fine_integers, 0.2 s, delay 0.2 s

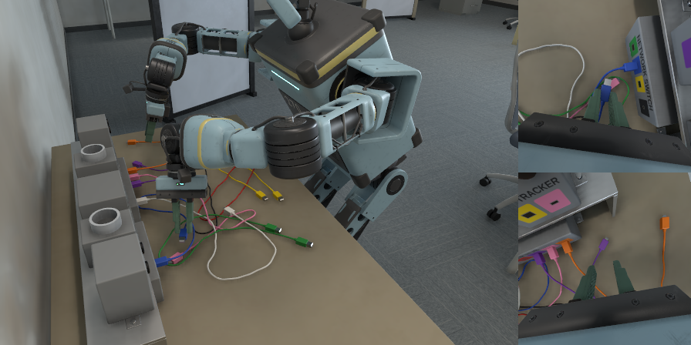R 537 -213 105, 31 -5 -95, -16 -99 0, 32. L 546 230 71, 17 39 -90, 93 -38 1, 16. Base. Camera 677 968 680, -34 -78 -53, -92 40 0
53702,-21303,10541,30658,-2463,4896,3168,54581,22967,7124,-23641,-15955,-5367,1578,0,0,0

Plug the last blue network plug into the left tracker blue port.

53680,-21261,10583,30632,-2483,4869,3168,56341,31717,11045,-27712,-9776,-6242,767,-1,-1,1
